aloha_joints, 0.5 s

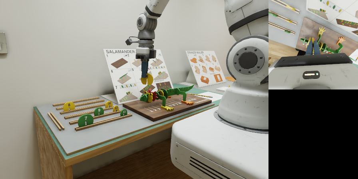R joints 2 17 120 1 42 -29, 496 -13 166, 0 1 -100, 46 -89 0, 4. Torso joints 546. Base. Camera -97 521 293, 76 -61 -24, -62 -78 2
[0.033, 0.305, 2.093, 0.009, 0.739, -0.513, 0.04, 0.546, 0.000, 0.000, 0.000]

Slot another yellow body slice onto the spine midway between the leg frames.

[0.236, 0.275, 2.139, 0.008, 0.722, -0.339, 0.00, 0.546, 0.000, 0.000, 0.000]
